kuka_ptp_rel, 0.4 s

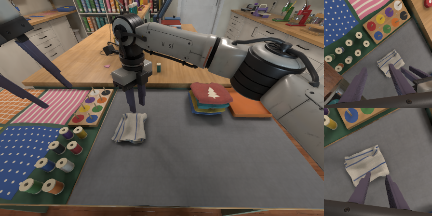R joints 96 -6 -85 60 -86 93 12, 490 97 922, 0 7 -100, 82 -57 -4, 40. L joints 108 64 -68 114 111 -108 -63, 385 267 1071, 17 -14 -98, 85 -48 22, 59. Torso joints 287. Base. Head 0 46. Camera 151 0 1257, 70 0 -72, 0 -100 0

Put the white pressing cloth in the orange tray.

R: PTP_REL {A1 -0.09, A2 -1.84, A3 0.04, A4 -4.28, A5 -0.16, A6 0.12, A7 -13.04}
R: GRIP(43.0)
